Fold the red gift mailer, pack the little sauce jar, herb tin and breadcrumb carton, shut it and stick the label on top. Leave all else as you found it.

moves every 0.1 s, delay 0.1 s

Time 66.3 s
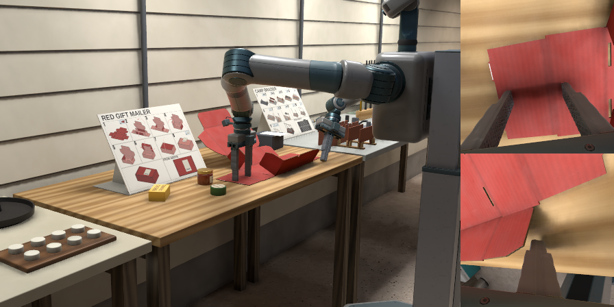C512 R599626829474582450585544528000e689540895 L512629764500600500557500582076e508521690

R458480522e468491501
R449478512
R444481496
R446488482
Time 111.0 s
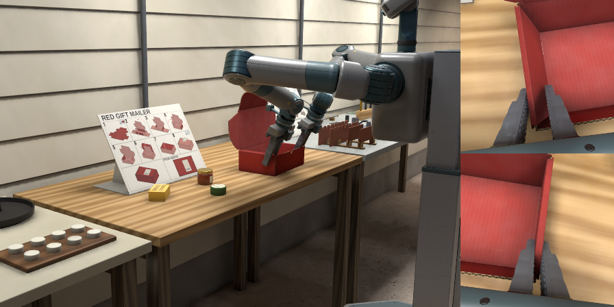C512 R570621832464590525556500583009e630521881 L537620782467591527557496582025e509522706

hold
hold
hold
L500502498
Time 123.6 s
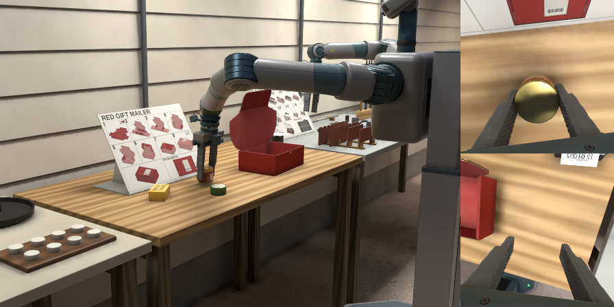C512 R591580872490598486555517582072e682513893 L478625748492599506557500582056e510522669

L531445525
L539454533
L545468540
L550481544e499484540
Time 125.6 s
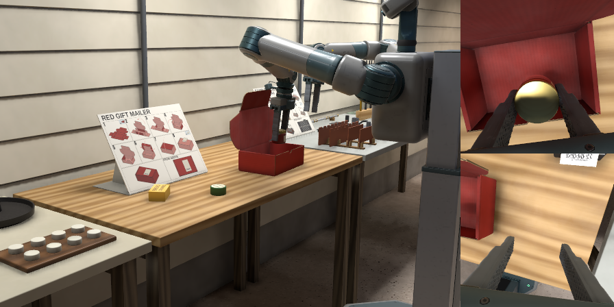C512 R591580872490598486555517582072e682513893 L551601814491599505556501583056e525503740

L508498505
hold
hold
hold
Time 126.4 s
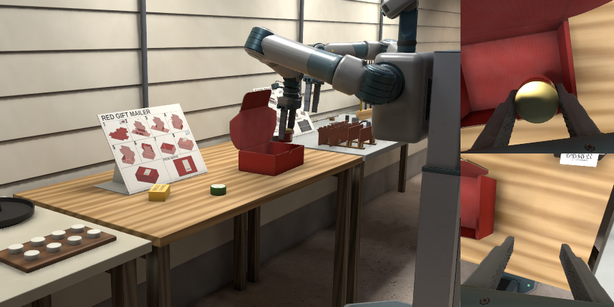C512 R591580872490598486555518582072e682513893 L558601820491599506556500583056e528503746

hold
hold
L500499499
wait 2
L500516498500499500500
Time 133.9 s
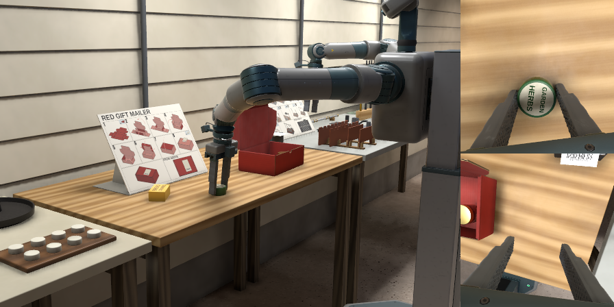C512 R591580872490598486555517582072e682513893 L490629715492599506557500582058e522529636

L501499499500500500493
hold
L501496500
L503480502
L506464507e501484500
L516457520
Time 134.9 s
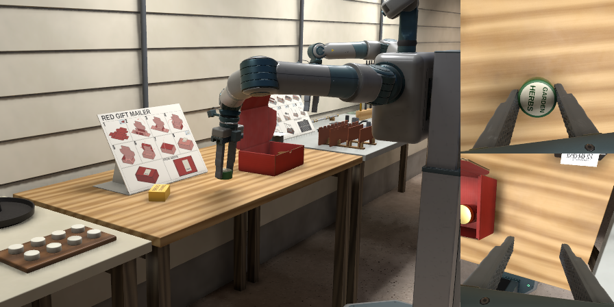C512 R591580871490598486555517582072e682513893 L497615723491599506557500582054e520523640

L544482556e481482554
L544482556e483481559
L544482556
L544483556500499500500
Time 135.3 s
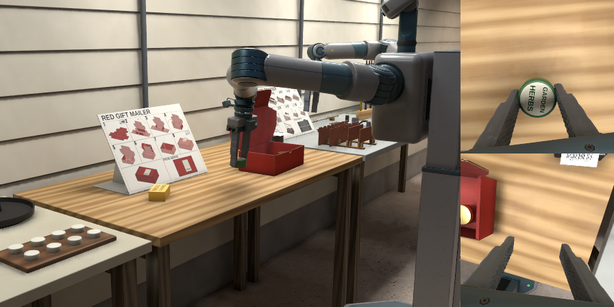C512 R591580872490598486555517582072e682513893 L510609741491599506557500582054e514518656

L543484557
L541486558e493487571
L536488561e496488571
L530492564e500491574
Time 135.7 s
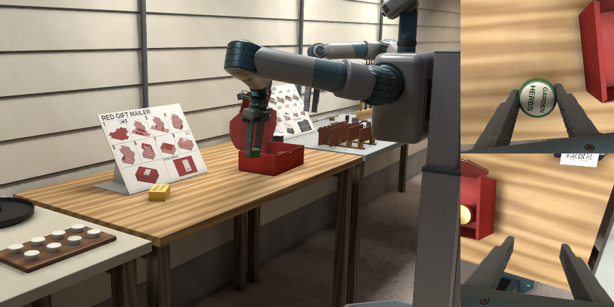C512 R591580872490598486555517582072e682513893 L523604760491599505556501583054e510513677

L525495567e503496573
L521498568e507500574
L519499569e510502571
L519499569e514504571
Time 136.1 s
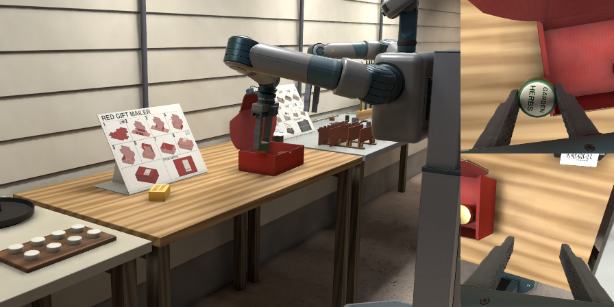C512 R591580872490598486555517582072e682513893 L531603778491600505556501583054e511510701

L518499569e517505568
L519499569502499500500e520507566
L518500569e523509565
L518499569
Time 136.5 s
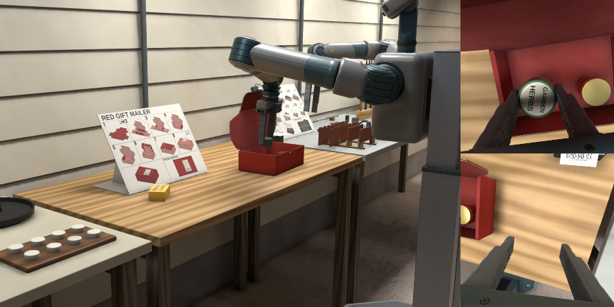C512 R591580872490598486555517582072e682513893 L537603804491600505556501583054e515511724

L517499565
L513499547
hold
L502498508
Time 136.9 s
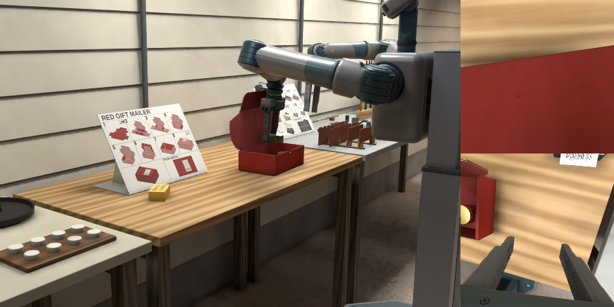C512 R591580872490598486555517582072e682513893 L542603823492600505555500583054e523514742

L500498500
hold
hold
hold
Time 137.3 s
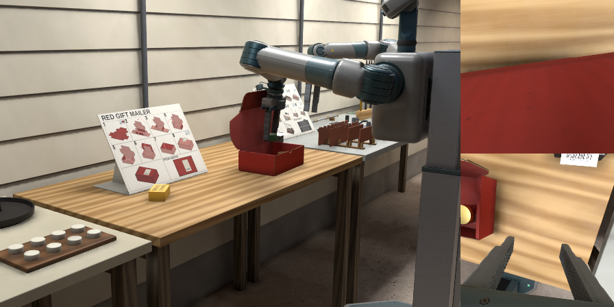C512 R591580872490598486555517582072e682513893 L543603827491599506555500583054e524514744

L500516499
L500534499
L500549499500501500500
L500553499
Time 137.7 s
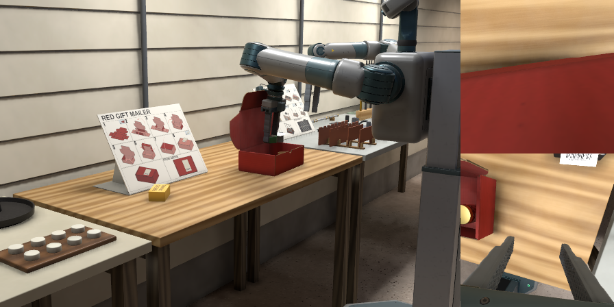C512 R591580872490598486555518582072e682513893 L543605827491599506555500583054e524517745

L501548499
L501541499e503524508
L500529498e503517507
L500518498e502513505
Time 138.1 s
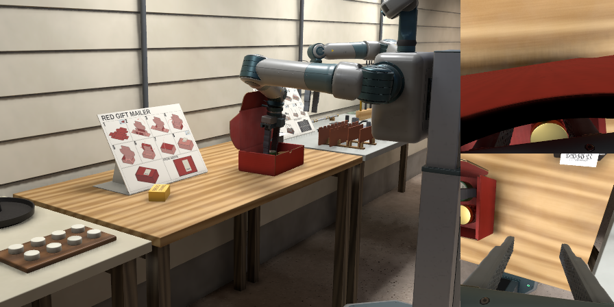C512 R591580872490598486555517582072e682513893 L543623828492599506556500583054e524527747

L500508499e501507502
L500503499500500500518e501506502
hold
hold
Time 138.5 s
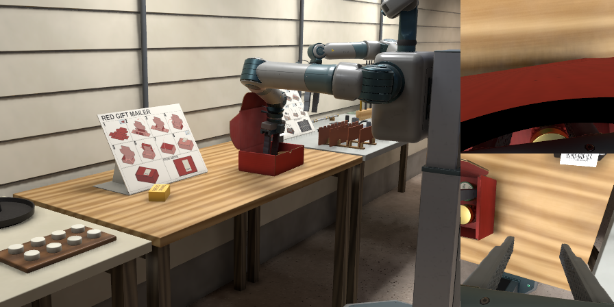C512 R591580872490598486555518582072e682513893 L543628828491599506556500583065e524529748

hold
L501495499
L501476499
L501454499
L500436498
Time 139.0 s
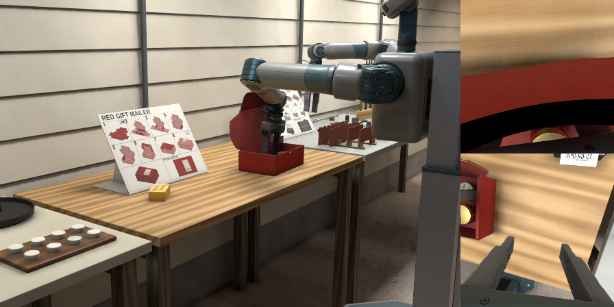C512 R591580872490598486555518582072e682513893 L543626828492599506556500583072e524529748

L501431493500498500500
L505441477500493500500
L509457459500487500500e491465472
L513476442500482500500e487471464
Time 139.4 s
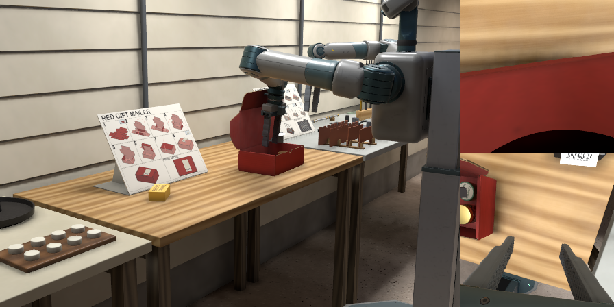C512 R591580872490598486555518582072e682513893 L543609827491599506555500583072e524516744

L514488433500479500500
L510496428500477499500
L503499427499476499500
L487500430499475499500
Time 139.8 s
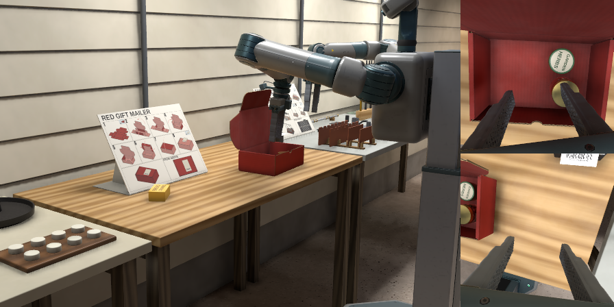C512 R591580872490598486555518582072e682513893 L547600807490599505535499594072e519507731

L473500434499475499500e483496442
L461500437499476499500e485497438
L456500440499476500500
L455500440499476500500
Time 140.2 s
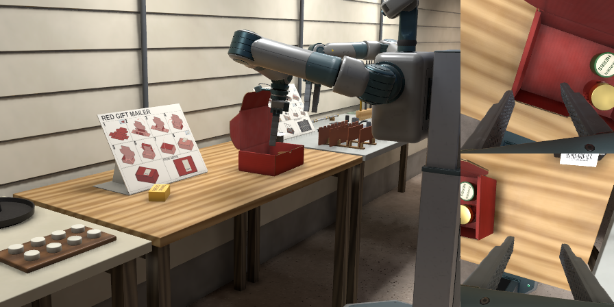C512 R591580872490598486555518582072e682513893 L541600786490599502509499600072e513505712

L454500441500476500500
L454499441500477500500
L454499442500477500500e499506437
L454500442499477500500e502505440
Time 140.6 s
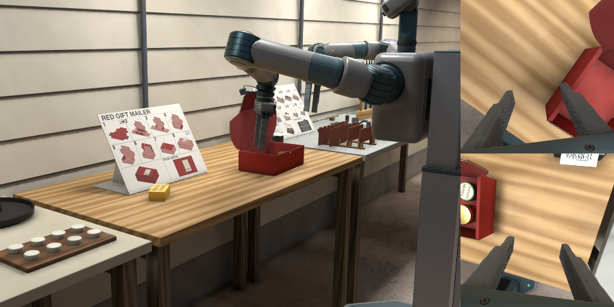C512 R591580872490598486555518582072e682513893 L526600767490599499483499598072e511507690

L454500442499477500500e505505442
L454500442499477500500
L454499442500477501500
L454499442500477501500
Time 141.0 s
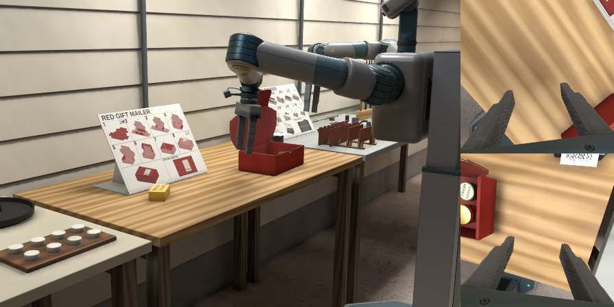C512 R591580872490598486555518582072e682513893 L512601749491600496458500591072e512508670

L455499442500477501500e511511454
L454499442499476500500e512509457
L455499443499476500500e512508462
L455500443499477500500e512510465
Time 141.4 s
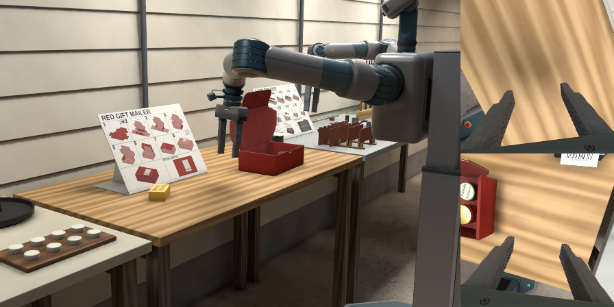C512 R591580872490598486555517582072e682513893 L497600731492600494436500577072e516512653

L455499443499477501500e512510468
L454500443499477501500e510510475
L452501447500476501500e508508481
L446506458500476501500
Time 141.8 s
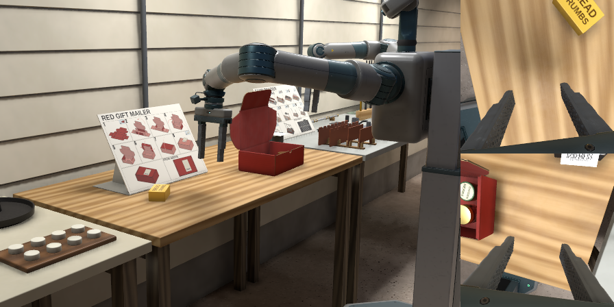C512 R591580872490598486555517582072e682513893 L484601715494600492421500561072e520515642

L441511472500476501500
L436517486499477501500
L433521496499477501500
L432523501499477501500
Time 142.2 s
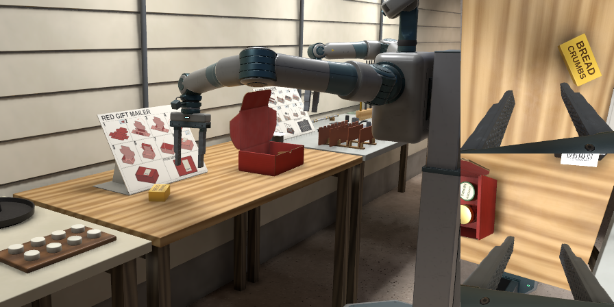C512 R591580871490598486555517582072e682513893 L464604701497600491406501534072e519518643

L436522503500478501500
L454516503500485502500
L475508502500492502500
hold
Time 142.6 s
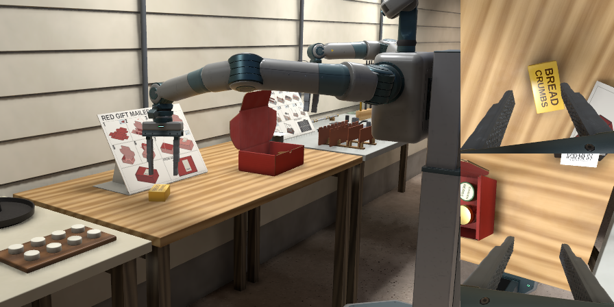C512 R591580872490598486555517582072e682513893 L443611701500599490401501511072e512523660

L499499501
hold
hold
hold
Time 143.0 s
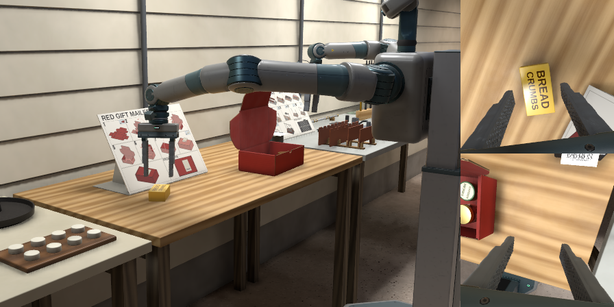C512 R591580871490598486555517582072e682513893 L441612701499599490400500509072e511524662

L502517502
L504532503
L504543503e495519514
L502541502e495520514
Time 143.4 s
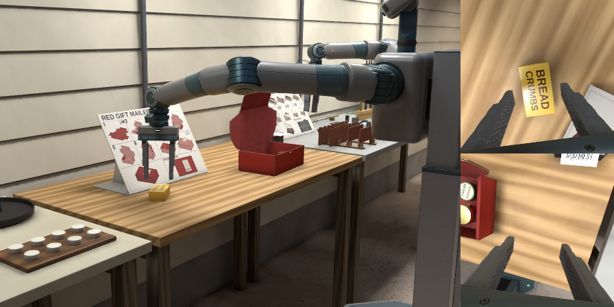C512 R591580872490598486555517582072e682513893 L441616702499599490400500509072e511526663

L501530501e496516512
L502519500500500500497e498512508
L502509500
L502503500500500500497
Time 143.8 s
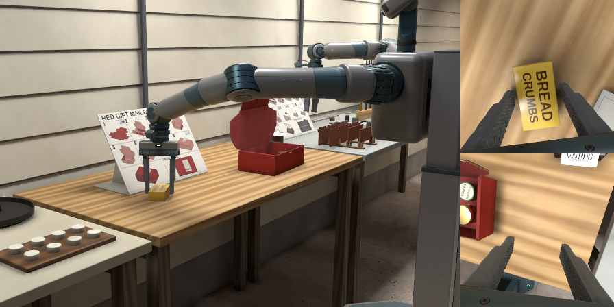C512 R591580872490598486555517582072e682513893 L441627702499599489400500509072e510531666

hold
L501499500500500500497
hold
L501499500500500500497
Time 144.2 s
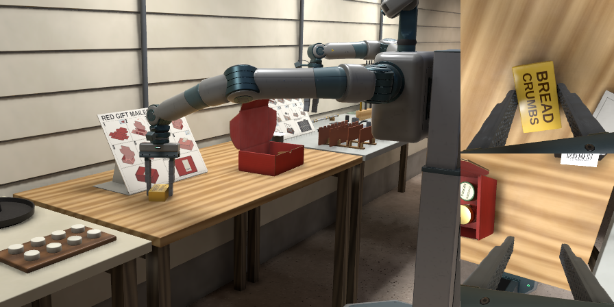C512 R591580872490598486555517582072e682512893 L442628702499599489400500509063e510531666

hold
L501498500501500501497
hold
L501498499500500500497
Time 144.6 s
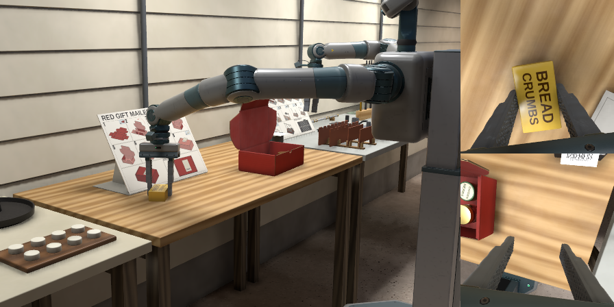C512 R591580872490598486555517582072e682512893 L442628702499599489400500509057e510531666

L501499499500500500500
L501499500500500500497
hold
L502496500500500500497
L504480501500501500500
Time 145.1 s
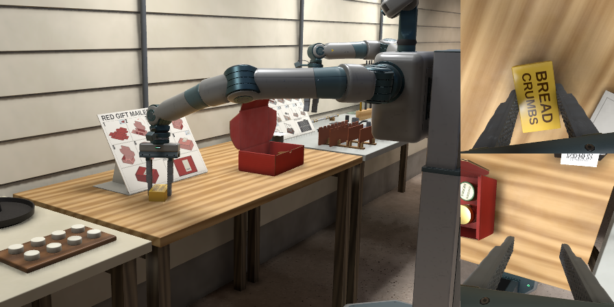C512 R591580872490598486555517582072e682512893 L442628702499599490400500509054e510531666

L509463505500504500500
L522454514500511500500
L536456523500518500500
L548464532500525500500
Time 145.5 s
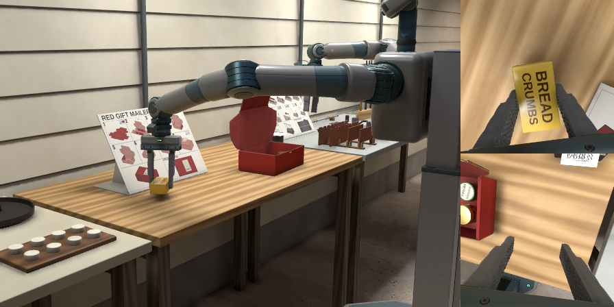C512 R591580872490598486555517582072e682512893 L444620704499599490401500513054e511527662

L554471536500528500500e506478488
L557475539500530500500e505480493
L559476539500530499500e504482497
L560477539500531499500e502484502
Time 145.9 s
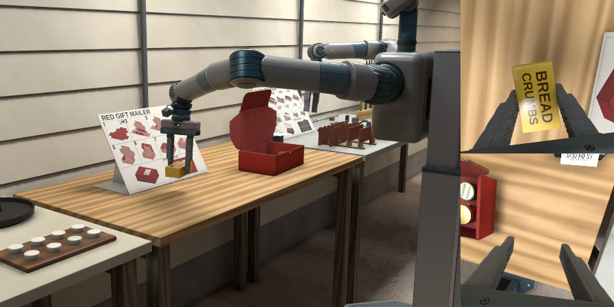C512 R591580872490598486555517582072e682513893 L459610715495599491409499540054e513519656

L560476539500531499500
L559477540500531499500
L559477540500531499500
L559478541500531499500
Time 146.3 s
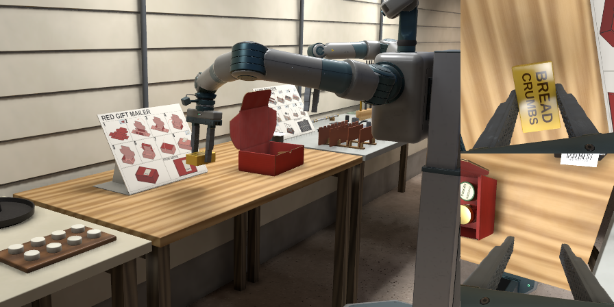C512 R591580872490598486555517582072e682513893 L475604726492599492424499565054e515514656

L559479542500531499500e497484524
L556485546500532499500e495485533
L552492551500532499500e493488543
L548499556500531499500e492492551
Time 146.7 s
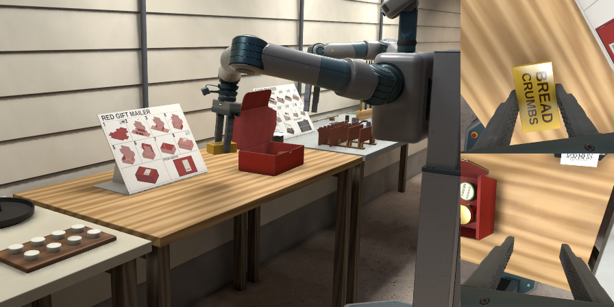C512 R591580872490598486555517582072e682513893 L496596741490599495455500589054e514509662

L546505558500531499500e492496557
L544506560500531500500e494497561
L544507560501531500500e496500561
L544508560501531500500e498503562
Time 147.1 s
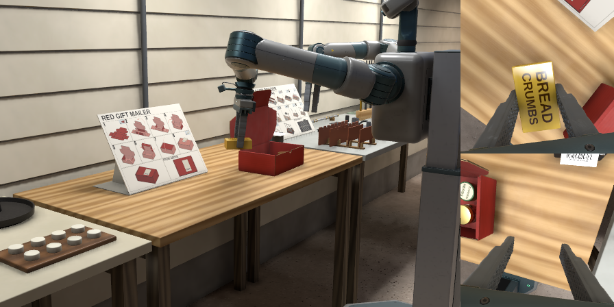C512 R591580872490598486555517582072e682513893 L510597760490599498488500599054e511506679

L543507560501531499500e501504563
L543507560500531499500e504505565
L543507560500531500500e506508564
L543507560501531500500e509509563
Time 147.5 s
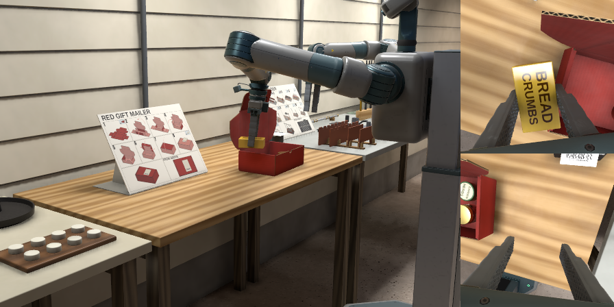C512 R591580872490598486555517582072e682513893 L523600779490599502523501597054e511507699

L541507556501530500500e511509559
L529504541501521500500
L517502522501512500500
hold
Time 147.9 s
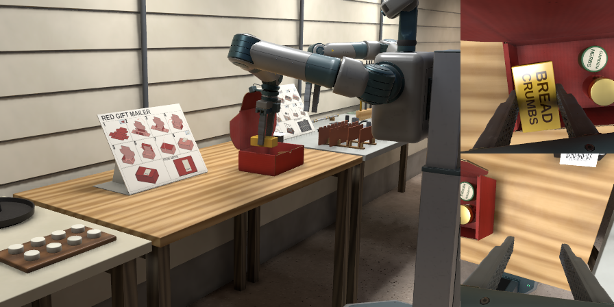C512 R591580872490598486555517582072e682513893 L535602796491599505550501586054e514509718

hold
hold
hold
hold
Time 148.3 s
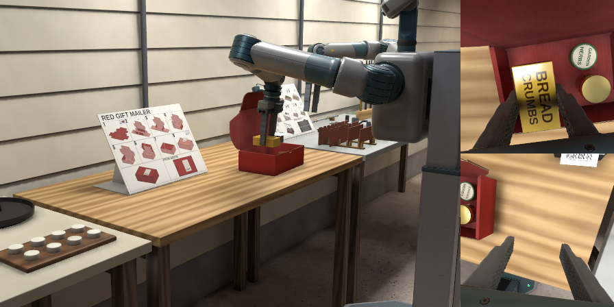C512 R591580872490598486555517582072e682513893 L538602800491599506556500583054e515509720

hold
L500499498
hold
hold
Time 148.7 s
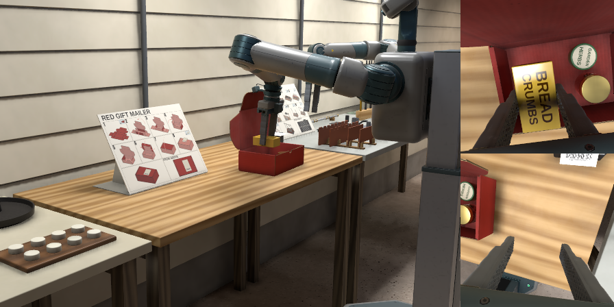C512 R591580872490598486555518582072e682513893 L538602800491599506556500583054e515509720

L500499498
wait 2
R487482494501496499508 L500516499
R473465490503492499516 L500534499
R460450486504489498500 L500549498
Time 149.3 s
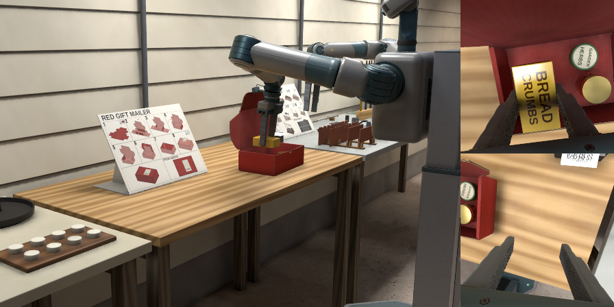C512 R590578871491599486554517583072e682512893 L538604800491599506556500583054e514509720

R456445485505488498524e444466485 L499553498
R455443484505487498500e443465481 L500548498
R456444485505487498522e444466478 L501541498
R454448484505487498500e440469474 L502529499
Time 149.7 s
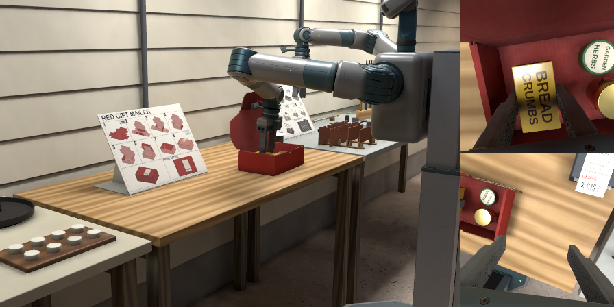C512 R577563868494599489544512589095e665502889 L537619800492599506556500583054e513520723

R449455482505487498508 L501518499
R442467480506487499500
R437479478506487499508 L500503499500500500518
R434488478506488499500
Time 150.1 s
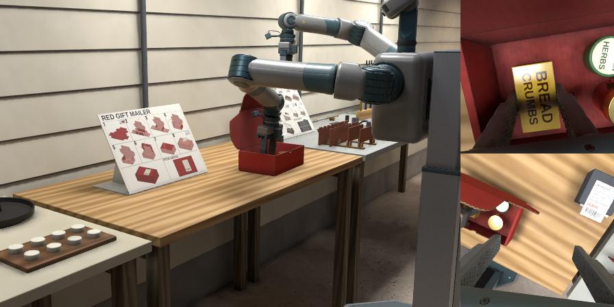C512 R561548863498600494530507595112e646493880 L537627800491599506556500583054e513525724

R436492479505489498500 L501496499
R453494484504492499500 L501477499e501485498
L501455499e501471493
R492498496 L501436499e502460489
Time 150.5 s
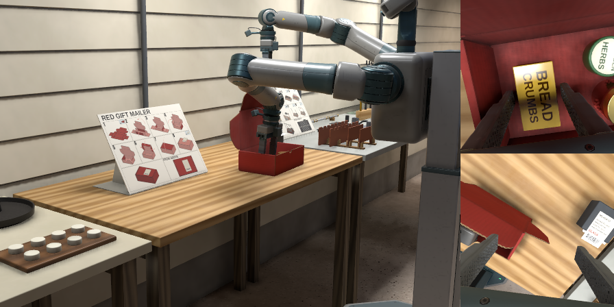C512 R540545856501600499518501598120e625491868 L537625800492599506556500583072e513524724

L501429498500501500505e503458487
L497428497499503500500
L490429493499505499509
L485431490498507498500
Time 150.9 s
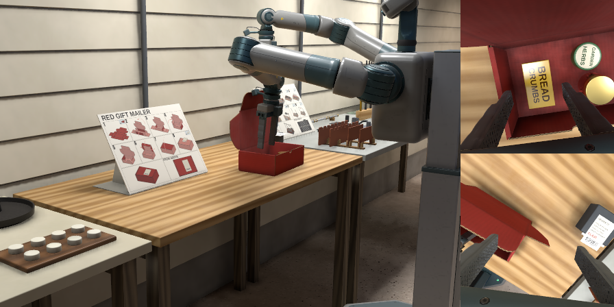C512 R539545855500600500517500599120e622491866 L537603799491599506557500582085e514511720

L481431487498509498507
L479432485498510498500e503472475
L479432485498511498507e504473476
L479432485498511498500e505475479
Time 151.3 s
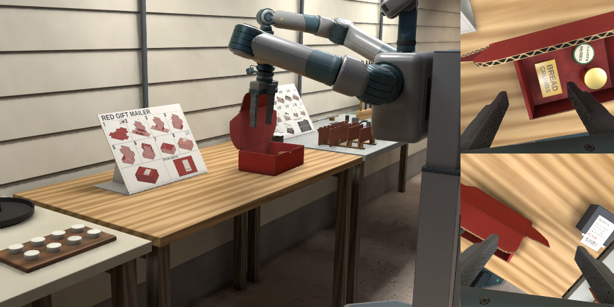C512 R539545855500600500517500599120e622491866 L530581795494600505565500576099e515500711

L478433485498511498507e506477482
L477433486498511498500e507478486
L475436489498511498508
L468445501497512498500
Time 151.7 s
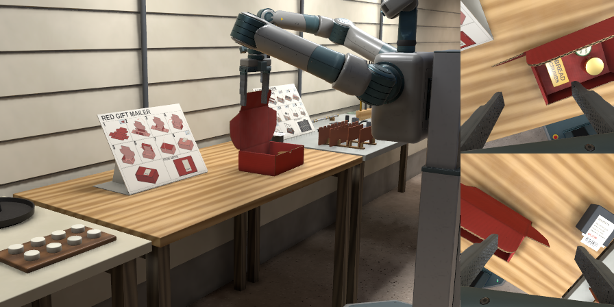C512 R539545855500600500517500599120e622491866 L524562791497600504573500569106e517492704

L459458515497512499508
L452473530497512499500
L451484536498511499500
L464492528
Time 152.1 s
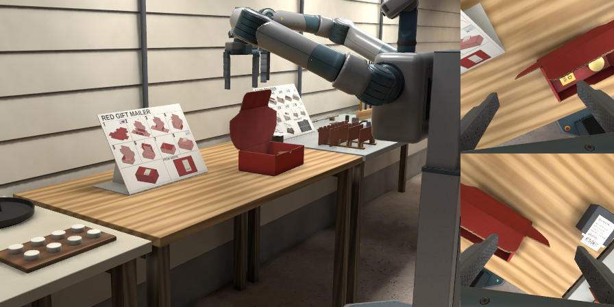C512 R539545855500600500517500599120e622491866 L512547794499600501581500558122e519489709

L480496516
hold
hold
L500499499500500501500
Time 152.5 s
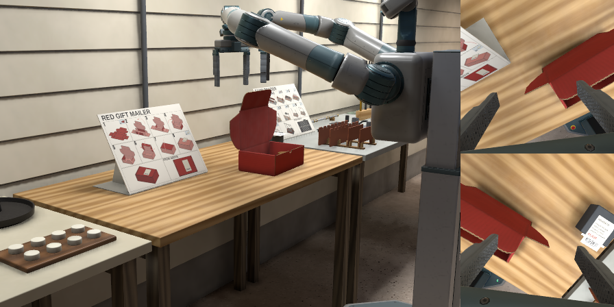C512 R539545855500600500517500599120e623491866 L502545801501600500585499553122e520491718

hold
hold
hold
hold
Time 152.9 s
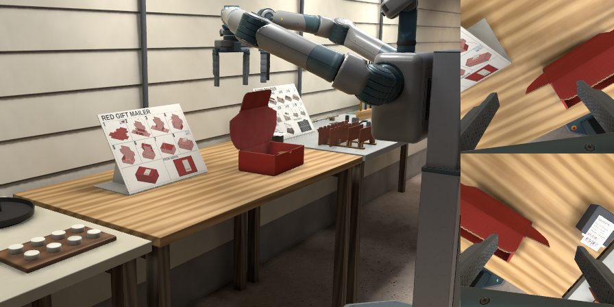C512 R539545855500600500517500599120e623491866 L502545801500600500585500553122e521491719

L502499499
hold
L502499500
L502499500
hold
